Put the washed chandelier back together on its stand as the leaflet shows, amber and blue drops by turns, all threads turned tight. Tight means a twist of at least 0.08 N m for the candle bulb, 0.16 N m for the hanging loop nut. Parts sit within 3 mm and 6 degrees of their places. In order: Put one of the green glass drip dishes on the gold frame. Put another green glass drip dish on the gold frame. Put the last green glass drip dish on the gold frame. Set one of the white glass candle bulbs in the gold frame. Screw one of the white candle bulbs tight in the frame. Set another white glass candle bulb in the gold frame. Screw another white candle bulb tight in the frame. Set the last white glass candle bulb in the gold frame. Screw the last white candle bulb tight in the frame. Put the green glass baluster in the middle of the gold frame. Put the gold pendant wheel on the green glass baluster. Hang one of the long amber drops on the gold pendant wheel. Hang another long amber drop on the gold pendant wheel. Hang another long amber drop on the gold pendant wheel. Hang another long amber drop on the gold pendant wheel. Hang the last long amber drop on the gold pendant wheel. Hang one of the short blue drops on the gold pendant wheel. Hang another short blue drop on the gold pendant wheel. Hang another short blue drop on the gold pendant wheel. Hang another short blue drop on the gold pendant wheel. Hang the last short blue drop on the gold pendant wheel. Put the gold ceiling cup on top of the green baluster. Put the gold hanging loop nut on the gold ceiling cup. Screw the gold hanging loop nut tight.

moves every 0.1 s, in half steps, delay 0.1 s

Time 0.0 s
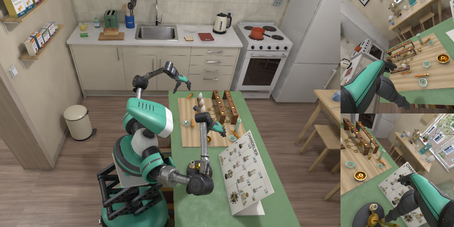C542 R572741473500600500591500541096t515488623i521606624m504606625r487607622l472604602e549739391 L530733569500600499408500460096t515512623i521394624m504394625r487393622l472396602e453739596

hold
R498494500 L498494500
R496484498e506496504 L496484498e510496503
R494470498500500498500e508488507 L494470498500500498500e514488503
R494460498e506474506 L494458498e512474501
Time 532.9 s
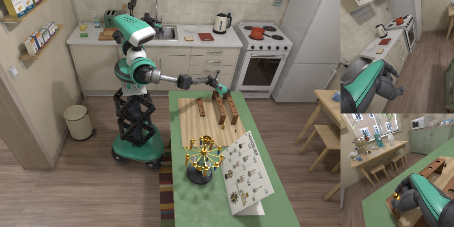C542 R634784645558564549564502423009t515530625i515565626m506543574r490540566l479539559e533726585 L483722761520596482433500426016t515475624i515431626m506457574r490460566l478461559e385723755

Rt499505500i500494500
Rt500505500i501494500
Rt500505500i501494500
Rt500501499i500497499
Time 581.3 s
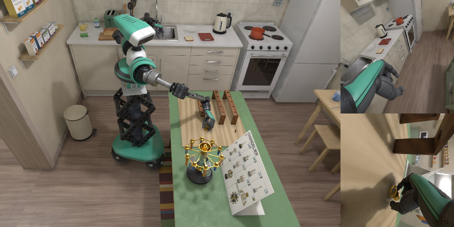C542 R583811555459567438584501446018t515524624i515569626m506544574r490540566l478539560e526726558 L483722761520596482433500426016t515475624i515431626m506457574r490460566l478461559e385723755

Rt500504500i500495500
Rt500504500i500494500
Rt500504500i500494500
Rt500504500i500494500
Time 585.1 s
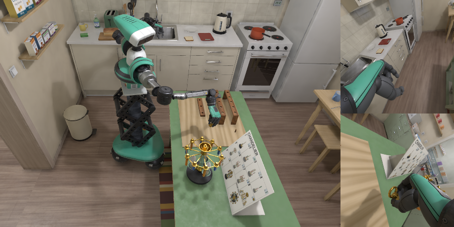C542 R584770526479597485561500421009t515529624i515561625m507545563r490542556l478542551e497714526 L483722761520596482433500426016t515475624i515431626m506457574r490460566l478461559e385723755

R484444433519522471500
R483446432519522471500
R483448432519520471500
R480450431516520470500e440520482
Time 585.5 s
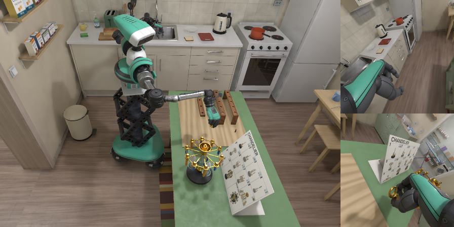C542 R582759512499600500549501413009t515529624i515561625m507545563r490542556l478542551e485715520 L483722761520596482433500426016t515475624i515431626m506457574r490460566l478461559e385723755

R479450432515520468500e443526487
R476452432514522467500
R476454432514520467500
R474458428512520468500
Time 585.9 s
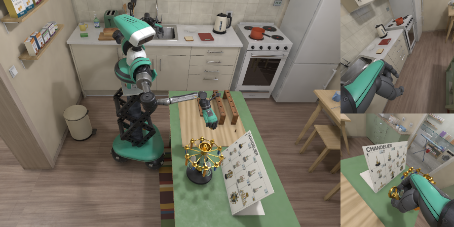C542 R578749499522597509535501407009t515529624i515561625m507545563r490542556l478542551e474720518 L483722761520596482433500426016t515475624i515431626m506457574r490460566l478461559e386723755

R473458427509520467500
R470460426508522466500
R470462426508522466500e462530501
R468464423505522465500
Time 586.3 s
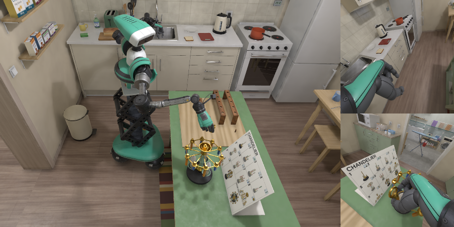C542 R573740484545588510522500402009t515529624i515561625m507545563r490542556l478542551e465725517 L483722761520596482433500426016t515475624i515431626m506457574r490460566l478461559e386723755

R465466422504520466500
R461472420504520466500
R461476420504520466500
R464486425502518470500
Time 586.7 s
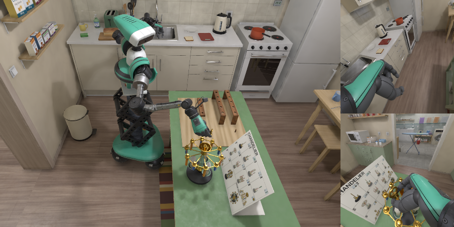C542 R567735469564577506509500400009t515529624i515561625m507545563r490542556l478542551e459729518 L483722761520596482433500426016t515475624i515431626m506457574r490460566l478461559e385723755

R469496436501516476500
R478508457499512481500
R486516476498508487500
R493512490
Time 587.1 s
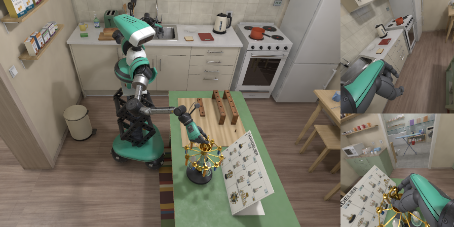C542 R562734457576565500499500400009t515529624i515561625m507545563r490542556l478542551e455733519 L483722761520596482433500426016t515475624i515431626m506457574r490460566l478461559e385723755

hold
hold
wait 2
R498506501499500503500e501506502
R497512502500500507500
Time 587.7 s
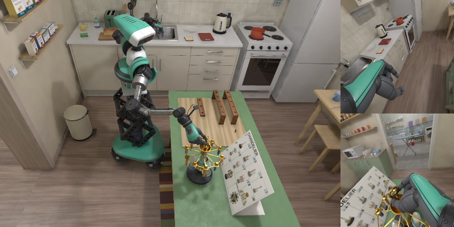C542 R562735456577564499498500400009t515529624i515561625m507545563r490542556l478542551e453735520 L483722761520596482433500426016t515475624i515431626m506457574r490460566l478461559e385723755

R498516501
R500516500501500504500
R500518500
R498516501
